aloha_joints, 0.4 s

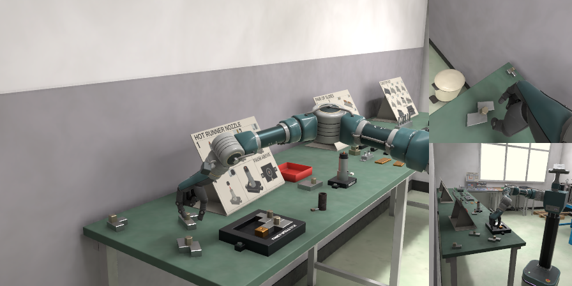R joints 103 40 -110 74 -109 59 -119, 716 -241 107, 0 0 -100, 95 -31 0, 20, tips 15 22 124, 15 71 125, 6 43 74, -10 40 66, -21 39 60. Torso joints 645. Base. Camera 527 981 610, 10 -97 -23, -100 -10 -1
[1.792, 0.695, -1.927, 1.291, -1.911, 1.037, -2.085, 0.21, 0.015, 0.022, 0.124, 0.015, 0.071, 0.125, 0.006, 0.043, 0.074, -0.010, 0.040, 0.066, -0.021, 0.039, 0.060, 0.645, 0.000, 0.000, 0.000]

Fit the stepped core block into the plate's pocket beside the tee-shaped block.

[1.732, 0.683, -1.924, 1.255, -1.920, 0.948, -2.137, 0.21, 0.015, 0.022, 0.124, 0.014, 0.070, 0.125, 0.006, 0.043, 0.074, -0.010, 0.040, 0.065, -0.021, 0.039, 0.060, 0.646, 0.000, 0.000, 0.000]
